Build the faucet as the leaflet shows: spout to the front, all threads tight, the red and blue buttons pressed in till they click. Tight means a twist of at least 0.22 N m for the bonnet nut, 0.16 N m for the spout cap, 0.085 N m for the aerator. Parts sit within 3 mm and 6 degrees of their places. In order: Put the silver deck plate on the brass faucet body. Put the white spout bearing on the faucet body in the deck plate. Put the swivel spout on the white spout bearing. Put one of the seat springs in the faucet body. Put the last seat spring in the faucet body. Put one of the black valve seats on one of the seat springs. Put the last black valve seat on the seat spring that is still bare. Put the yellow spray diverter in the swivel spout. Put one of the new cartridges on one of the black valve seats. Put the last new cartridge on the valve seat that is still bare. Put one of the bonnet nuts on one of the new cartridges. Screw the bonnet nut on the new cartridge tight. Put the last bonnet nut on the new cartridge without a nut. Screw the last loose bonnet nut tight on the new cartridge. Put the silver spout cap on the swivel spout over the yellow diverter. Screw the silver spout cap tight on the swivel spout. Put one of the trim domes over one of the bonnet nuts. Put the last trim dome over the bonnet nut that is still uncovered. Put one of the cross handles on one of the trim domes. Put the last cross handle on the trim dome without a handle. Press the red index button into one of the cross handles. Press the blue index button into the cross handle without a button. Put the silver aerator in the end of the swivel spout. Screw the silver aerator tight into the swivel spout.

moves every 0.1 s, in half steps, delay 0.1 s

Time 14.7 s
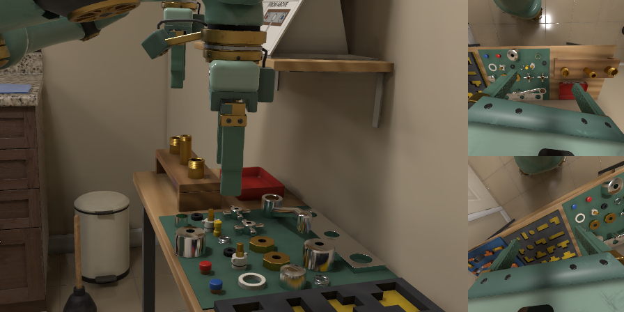C515 R502547391500600500495500600110e480492322 L477533490499600500495500600110e423506529

hold
B499503503
B497510510
R497498503 L497500503 B495520519
B493529527
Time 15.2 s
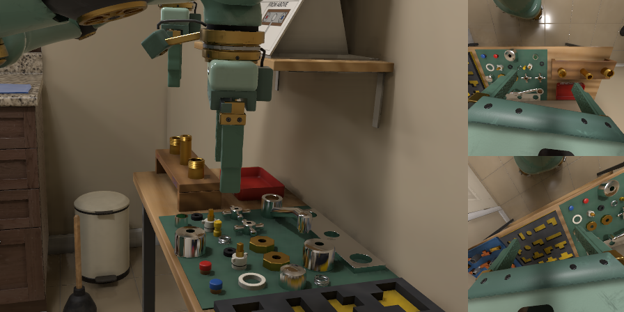C515 R501547396500600500493500600110e480492326 L474533494499600501493499600110e420506532

B491535534
B489539538
B489541540
B489541539
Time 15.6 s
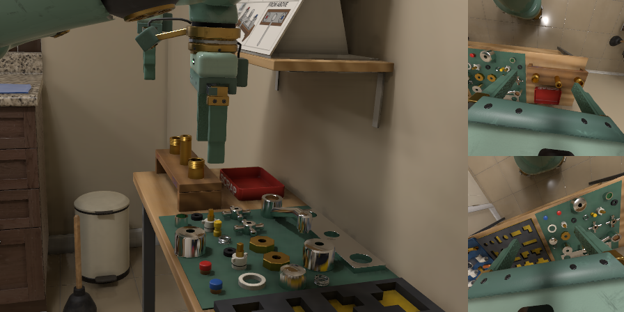C515 R494547425500600500482500598110e481492350 L457533520499600500482500598110e402506549

R500500500 B490538536
B491532531
B493525524
B496515514
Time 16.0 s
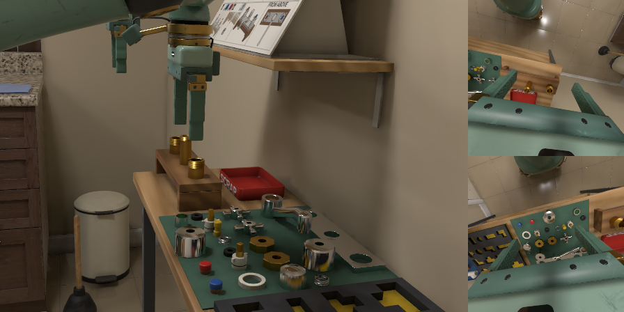C515 R485547452500600500472500596110e480492377 L438534542499600500472500596110e379506567

hold
hold
hold
hold
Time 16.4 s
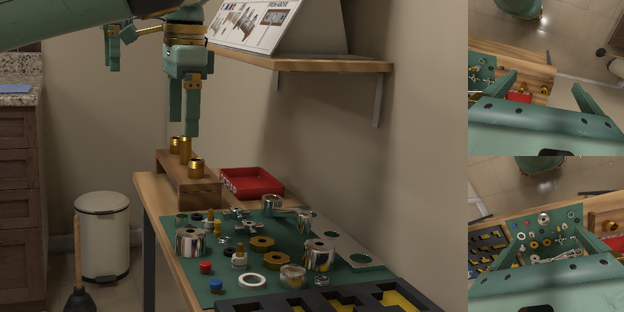C515 R484547455500600500471500596110e479492384 L436533545499600500471500596110e373506570

hold
hold
hold
hold
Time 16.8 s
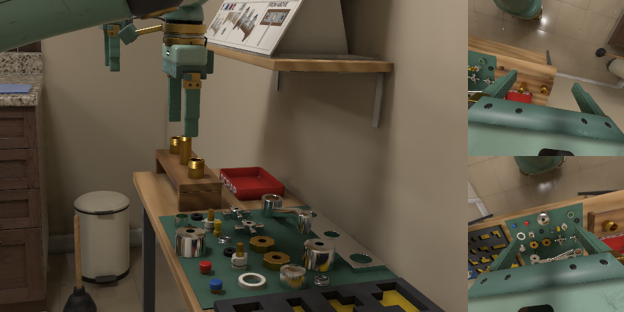C515 R483547455500600500471500596110e479492383 L435533545499600500471500596110e373506570

hold
R500502500 L500502500
R500516500e502502501 L502514499e501508502
R500532500e505508503 L502532499e499518502
R502540499e507516502 L500540500e499526504
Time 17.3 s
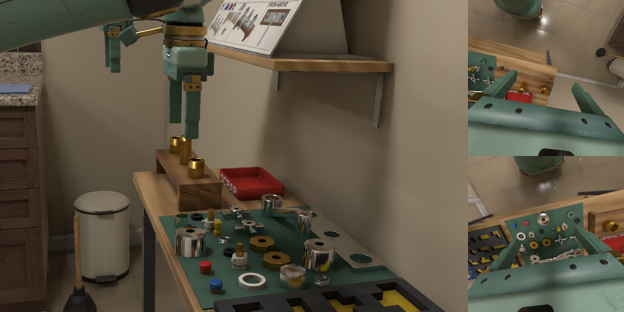C515 R483549455500600500471500596110e479492384 L436535545499600500470500596110e373507570

R502532499e509518502 L500532500500500500500e501524504
R499522498500500500500e508518500 L499522498e502522501
R498522499e509520502 L498522499e501524502
R498522499e506518500 L496524499e501528502
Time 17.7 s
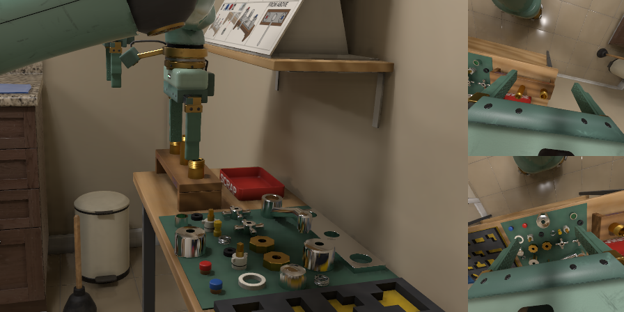C515 R484556455500600500471500596110e480496384 L436542545499600500470500596110e373512571

Re504510499 Le501524502
L498500499
R496496499
hold
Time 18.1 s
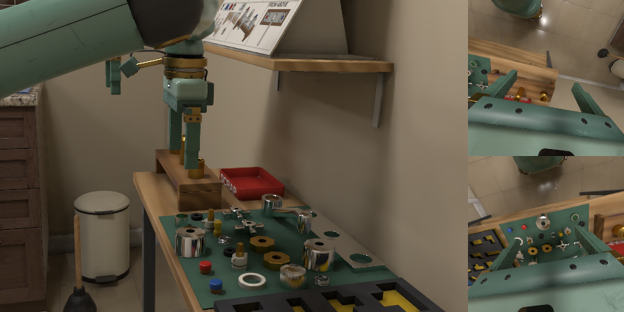C515 R484559455500600500471500596110e481499383 L436546545499600500470500596110e373517571

hold
R501502496501510502460 L504502493500512500460
R501500489501526504460 L506502484501526502460
R501496481500546506460 L511504472499546504460
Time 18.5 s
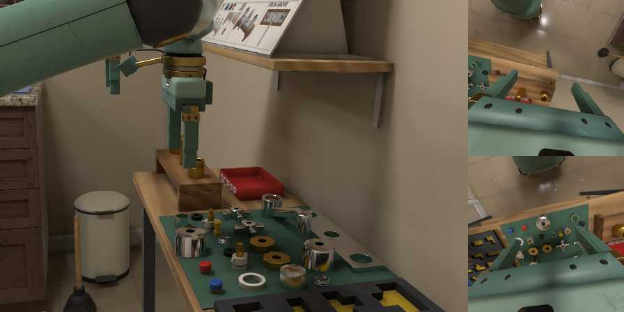C515 R483559455499600500474500596105e481499383 L436546544499600500474500597093e374516571

R503494474499562511460 L517506460500564506460e538486493
R502496470502572514460 L524506453500574508460e549474490
R501496466504578515464 L528504452503578510468e559476487
R498494465507578517500 L532504451505578511500e570478482
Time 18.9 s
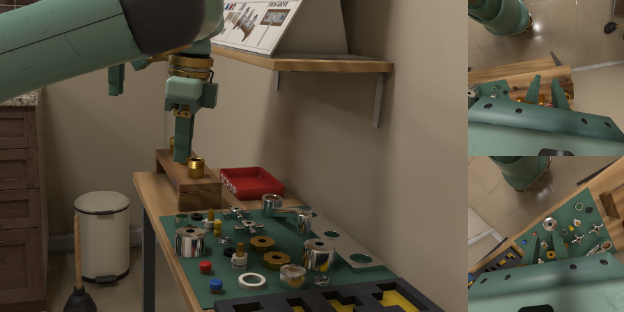C515 R484558451493600501511499599026e483502377 L439547538495600501511500599022e382513570

R501494466509578516500 L536506452508578512500e574470474
R503494468511578516500 L538506453512578511500e569454465
R505496467514576513500 L540506453514578511500e567452460
R511496466516576512500 L545506454515578510500e572464454
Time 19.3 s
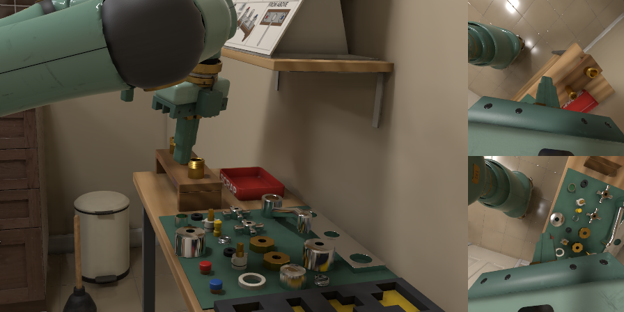C515 R484557443485598516571499570000e483508362 L448548526489599513572499570000e398506565

R517494466517578510500 L549504454517578508500e570474453
R522494469519578507500 L554506455520576505500e568488453
R529494471520576505500 L556504455521576500500e560494455
R535494471521576500500 L558504456522578498500e553506462
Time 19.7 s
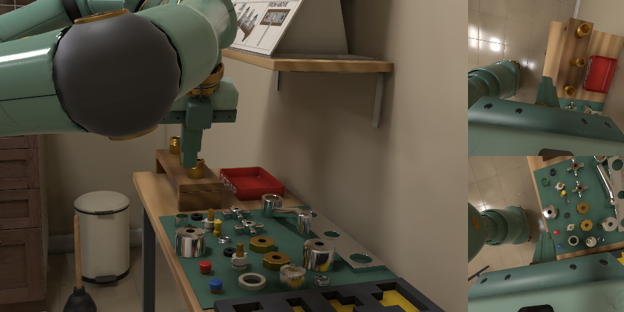C515 R488556435494593536598499518000e478514345 L459550516494595531599500517000e414499554

R540494474522578496500e470514446 L560506455524576495500e555526467
R547494474521578494500e473510458 L562506455522576489500
R553494474521578492500e479504471 L564506456521576488500
R555494476519576488500e490504486 L567504458520576484500e531564491
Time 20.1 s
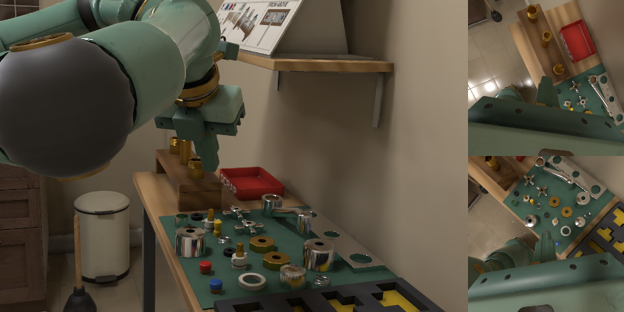C515 R497555429521586547592499460000e472518334 L472551506520588543591500459000e426504546

R557494475516576485500 L567504458519576480500e523582500
R558494477514574483500 L567506460517574478500e516612506
R555494482511568482500 L563506465512566478500
R540496486506550486500 L546502478509548481500
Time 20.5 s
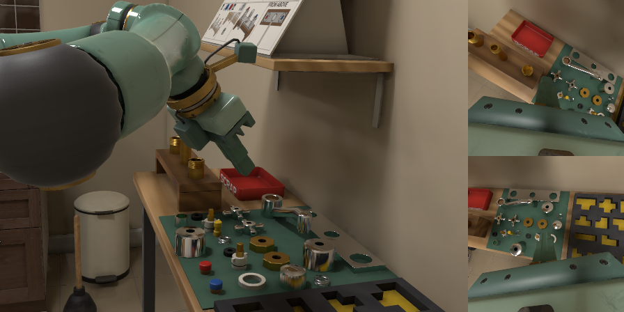C515 R510554423554576535555500416000e472519333 L487553496553578534553500415000e432522544

R522496491504532491500 L526500488504530486500
R511498495501516496500 L513498494502514491500
R503500497499506498500 L504498499501506496500
L500500500
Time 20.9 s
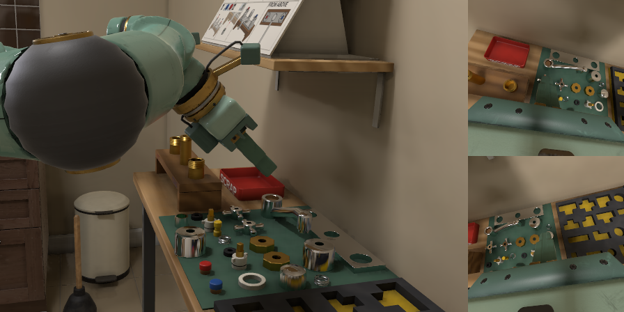C515 R516553422567571522531500405000e475517337 L494553492567572521530500405000e432537544

R498498501500502500500
hold
R500500500
R500500500
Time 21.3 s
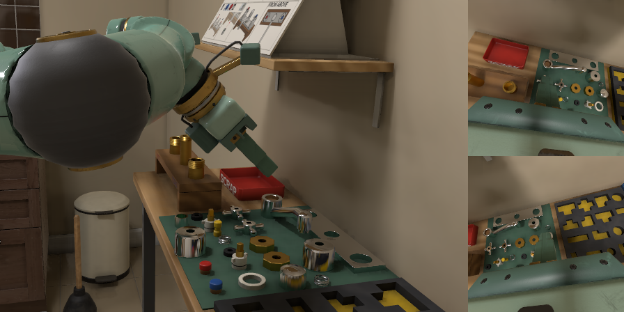C515 R517554421568570521529500404000e475517338 L495553492568571521529500404000e432538545

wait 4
R498498499
hold
hold
hold
R509508504 L507512504
R526520509 L515530510
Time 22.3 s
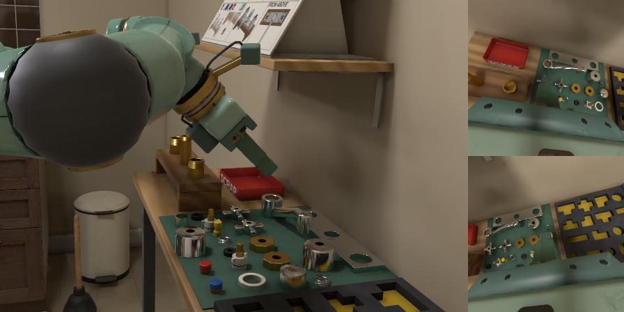C515 R517553421568570521529500404000e475517338 L495553492568571521529500404000e432538545

R546538516499500502500 L516558525499500502500
R564550521499500504500 L515580537497500505500
R572556525498500507500 L537580541499500504500
R576560526498500507500 L562568542500500506500
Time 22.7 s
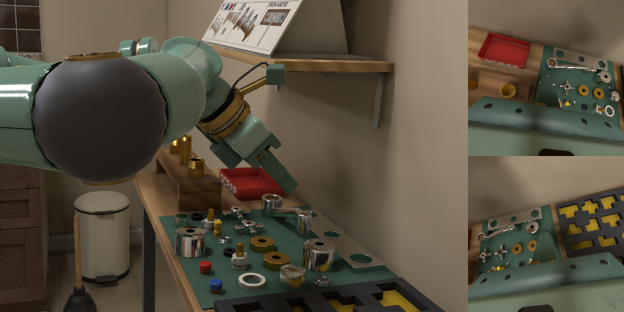C515 R526562424566572520529500404000e478522342 L498565497566572520529500404000e427548547

R578562525499498504500e522528546 L582556537498500507500
R578560523499498504500 L590546530497500505500
R576560524500500506500 L595542524497500505500
R574560524500500506500 L594540516497500505500
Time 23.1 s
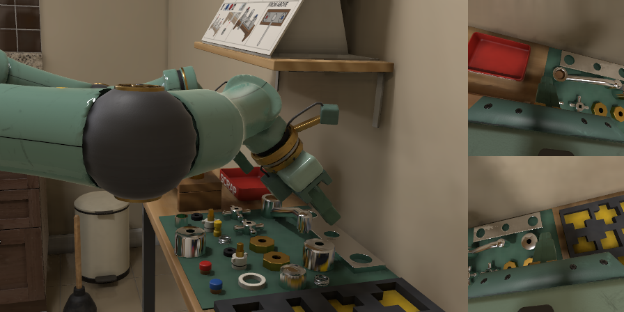C515 R544575430562576519530500404000e483528353 L515579505562576519529500404000e429553543

R569554522499500504500 L589538505499500502500
R558544519 L579532498499502502500
R542532515500500500500 L556522492
R528520509 L535514490
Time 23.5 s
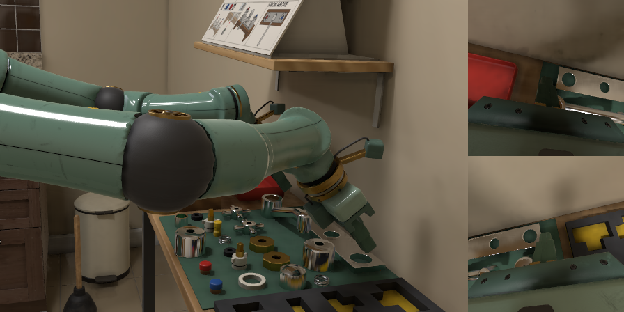C515 R557587434559579518529500404000e486535366 L533588508559579518530500404000e438553530

R514508504 L519506492
R504500501 L507500496
R501498502
R500498500500500500500
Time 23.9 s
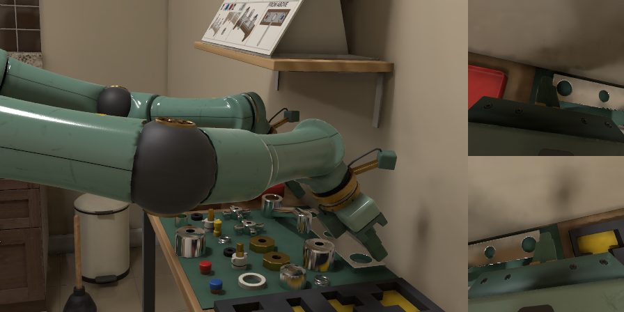C515 R563591436559579518529500404000e486538370 L540591507559579518529500404000e441552525

hold
R498498501
hold
L500498500
